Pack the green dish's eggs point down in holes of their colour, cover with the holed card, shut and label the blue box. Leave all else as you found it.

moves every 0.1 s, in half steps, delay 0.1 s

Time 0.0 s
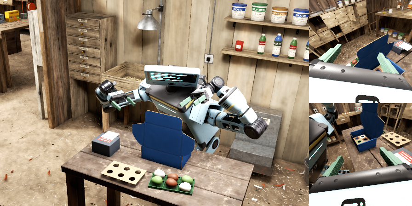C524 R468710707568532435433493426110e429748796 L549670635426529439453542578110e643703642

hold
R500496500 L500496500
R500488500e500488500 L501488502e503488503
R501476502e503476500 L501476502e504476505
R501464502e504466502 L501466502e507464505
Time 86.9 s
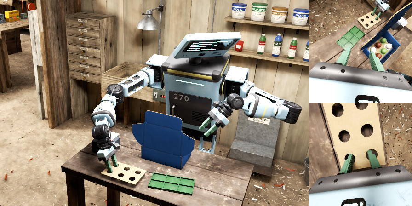C524 R458754608531594486458500409042e453683689 L568697612432571481473499596056e680676634

hold
R500500500500500500495
hold
R500500500500500500495
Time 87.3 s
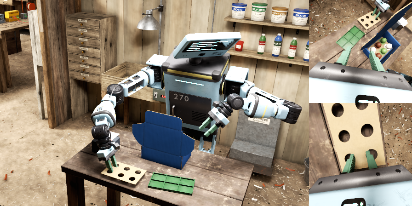C524 R458754608531594486458500409032e453683689 L568697612432571481473499596056e680676634

hold
R500498500500500500495
R498490501
R498478501
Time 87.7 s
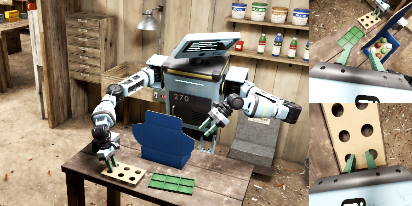C524 R458754608531594486458500409029e453683689 L568697612432571481473499596056e680676634

R494458508
R487440519503502500500
R469434547510504502500
R453438571515508503500
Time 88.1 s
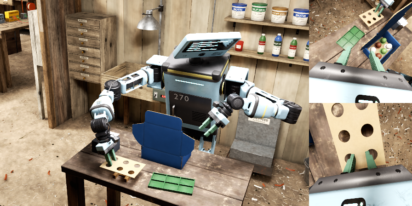C524 R456744611530594487457501410029e449678692 L568697612432571481473499596056e680676634

R442442586517510504500
R440446590517508504500e455456565
R440446593518508503500
R440444596520510504500
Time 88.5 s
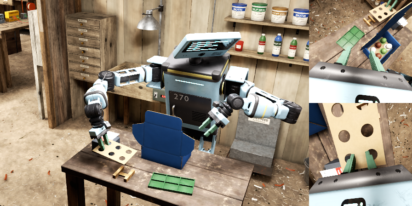C524 R444732630527596496451510413029e438669705 L568697612432571481473499596056e680676634

R440446596520508504500
R447450598515506503500
R472468600506500500500
R502486604495492497500
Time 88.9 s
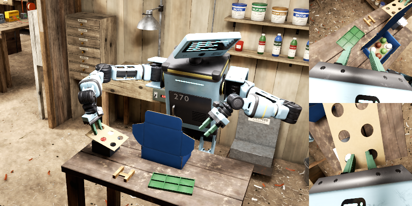C524 R433721651525597506446519418029e432662720 L568697612432571481473499596056e680676634

R527504606486484493500
R543512606479480491500
R550516602478478490500
R557516591478480490500
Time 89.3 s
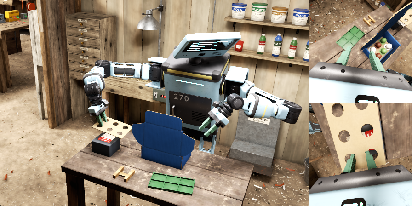C524 R439722673528596498457511410029e427664747 L568697612432571481473499596056e680676634

R571516558484488493500
R588516520490496495500
R602518487496502498500e497496484
R610518469497504500500e492492454
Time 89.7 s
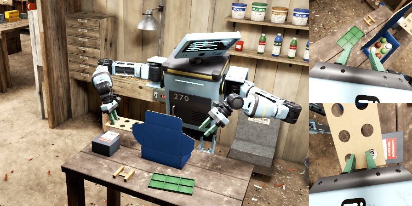C524 R455725683532594490463503407029e429667765 L568697612432571481473499596056e680676634

R615516465497506500500e491494440
R610516469497508500500e493498430
R586512474
R558508482499504498500
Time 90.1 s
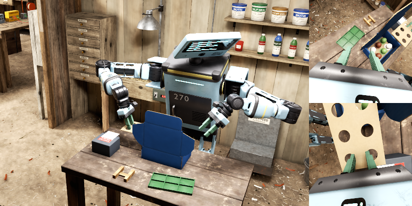C524 R479729676531594487459501409029e427666752 L568697612432571481473499596056e680676634

R529504491
hold
R500500500
hold
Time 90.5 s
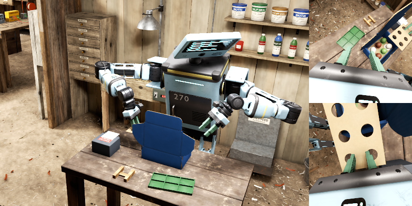C524 R484730674531594486458501409029e427666746 L568697612432571481473499596056e680676634

R502500499500500500506
R515502490
R532502478
R554504462
R573506451e516494402
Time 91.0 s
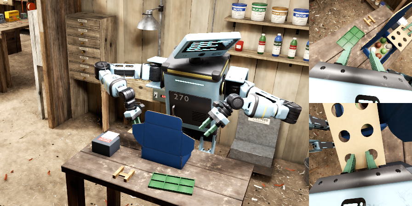C524 R488730672531594486458501409029e427666742 L568697612432571481473500596056e680676634

R582508446e524494393
R580508445e531498397
R567512456e530506414
R553514463e528506431
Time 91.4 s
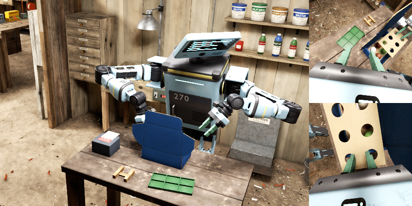C524 R504732661531594486458501409029e432666720 L569697612432571481473499596056e680675634

R536520472503502503500
R526522481504500507500
R513524491505500512500
R502522496505500515500
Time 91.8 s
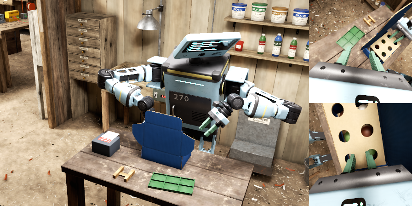C524 R513736654528595488458501409029e438667706 L568697612432571481473500596056e680676634

R497516500505500512500
R498510501504500507515
hold
R500502500
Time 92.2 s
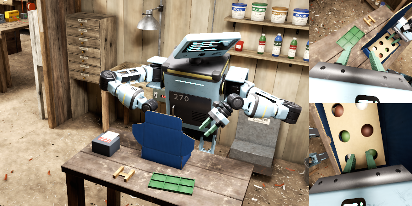C524 R513739654521597491458501409031e441667701 L568697612432571481473499596056e680676634

R500502500
hold
hold
hold
R500486500
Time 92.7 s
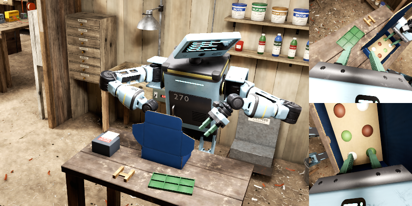C524 R513740654520598491458501409044e441667701 L568697612432571481473499596056e680676634

R498468501501502502500
R495444507503508503500
R492424515507516505500
R483408533513532510500e499434517
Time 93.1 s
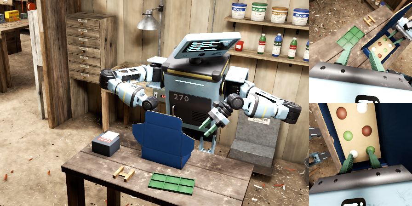C524 R513733654519598492455501411044e441663702 L568697612432571481473499596056e680676634

R471400546517548514500
R453410540508550506500
R436428523492546494500
R413444500470536481500e445498639
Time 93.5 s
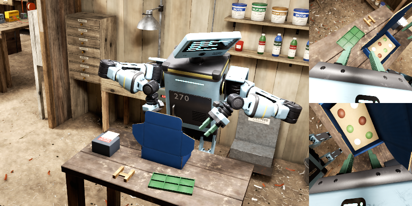C524 R507713662511599495431504428044e438651709 L569697612432571481473499596056e680675634

R401456482453528472500
R394460474446526467500
R393460473443526467500
R410466477454522474500
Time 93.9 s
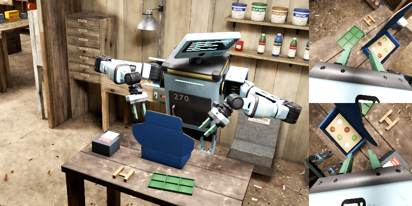C524 R486702660525589462416501446044e428656743 L568697612432571481473499596056e680676634

R432474482465516480500
R461484488480508488500
hold
hold
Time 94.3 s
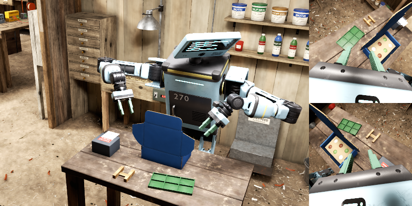C524 R471697656531571437410501456044e428664763 L568697612432571481473499596056e680676634

hold
hold
B493499500
B480497499
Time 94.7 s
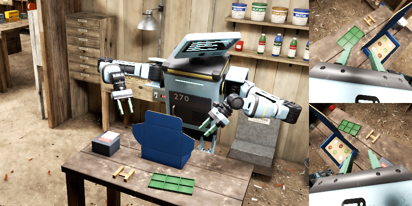C524 R471697656531571437410500456044e428664763 L568697612432571481473499596056e680676634

B465495498
B453493498
B446492498
B446492497
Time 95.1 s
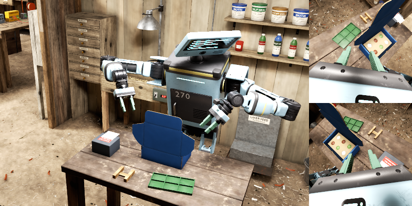C524 R474697669531571437410501457044e432664777 L571697625432571482473499596056e683676646

B453493497
B464494498
B480496499
hold
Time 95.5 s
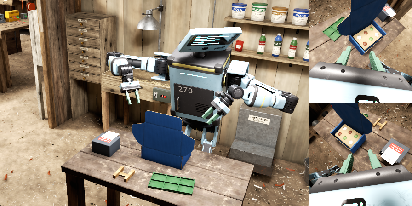C524 R480696691530571436410500457044e438664798 L577696646431570482474500597056e688676666

hold
hold
hold
hold
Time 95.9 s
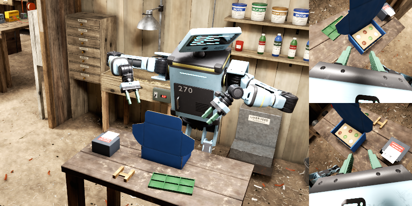C524 R479697691530571436409501457044e438664799 L576697646432571482474499597056e688676667

hold
hold
hold
hold
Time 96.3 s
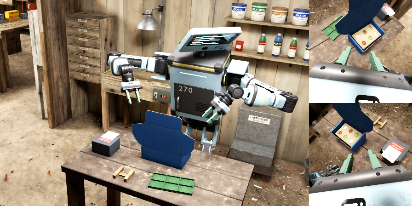C524 R480697692530571436409500457044e438664799 L576697646431571482474499597056e689676667

hold
R503502479506492508497 L490502488499508493497
R508506454516482515500 L478504471497516481500
R512510422524468525497 L459510446497530466497
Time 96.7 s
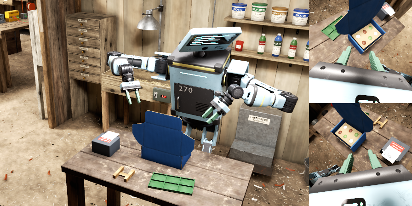C524 R480697691530573438410499456042e438663796 L576697646432572483476500597053e687676666

R512510400530460532500 L446512428497540453500
R514510390533458535496 L441508424496544449497
R514508393533458535500e558452319 L443506427494544450500
R513506405531460534500 L450504432495542454497
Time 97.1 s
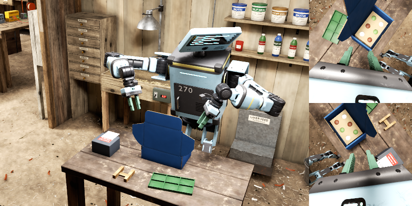C524 R483699671526589463427494432035e440655762 L565699632455589497504506600047e662674651

R511504412527464532500 L454504434495538457500
R509506421525468529500 L458504438493534461497
R505504432521472524500 L466502450494526468500
R504502449516480518500 L479500466495518478497
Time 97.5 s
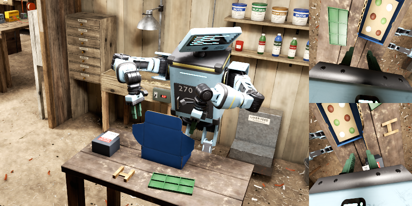C524 R485700652512599490449497414035e457649731 L555700619485599503534502594041e632666647

R502502475508490509500 L493500482497508490500
hold
hold
hold
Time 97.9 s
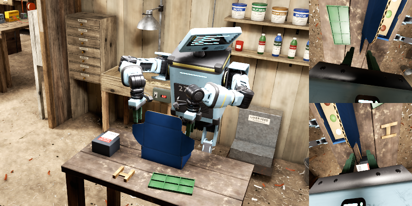C524 R486700645505600498458500409035e467649721 L552700614495600502542500591038e621663648

hold
L499500498500500500497
L500500497
hold
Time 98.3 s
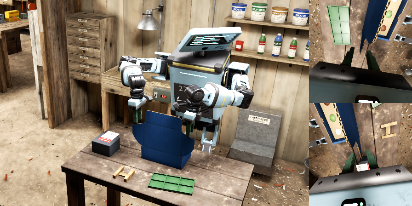C524 R486700645505600498458500409035e467649721 L552700614495600502542500591038e621663648

L502500499
hold
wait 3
R498506501 L501506502
R500516503 L500514503
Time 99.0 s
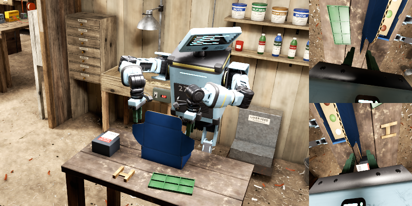C524 R486700645505600498458500409035e467649721 L552700614495600502542500591035e621663648

R500528503502500499500 L501526504502500499500
R501536502503500497500 L500534506504500499500
R501538502 L500540503
R503538500 L498538501
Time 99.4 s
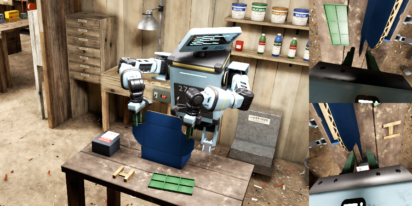C524 R486706645506600499458502409035e466651721 L552706615496600504542498591035e622666648

R500528500 L498526501
R500518500500500500475 L500516503500500500475
R500508500 L501508502
R503504500 L500504500
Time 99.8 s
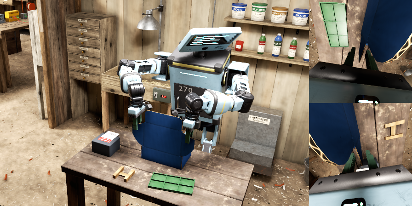C524 R486712645506600499458502409025e466654721 L552711615496600504542498591024e622669648

hold
R500500500
hold
hold
L500500500
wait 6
R500502500500500500497 L498500501500500500497
hold
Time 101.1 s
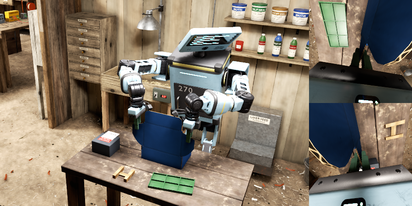C524 R486712645506600499458502409009e466655721 L552711615496600504542498591009e622669648

hold
R501502502500500500497 L501502502500498500497
R503502503500510500500 L501500504500488500500
R505500506500522500500 L502500509500478500500
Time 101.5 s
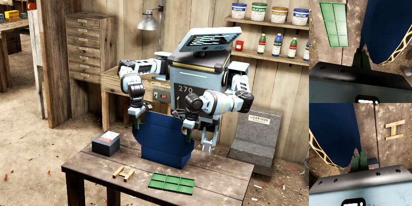C524 R486712645506600499458501409003e465655721 L552711615496600504541498591003e623669648

R509500511498540501504 L503500513497462500504
R513500515498554501500 L503500519497446500500
R516500515498562501500e492482512 L501500520498438501500
R517500514500564500500 L500500521500436500500
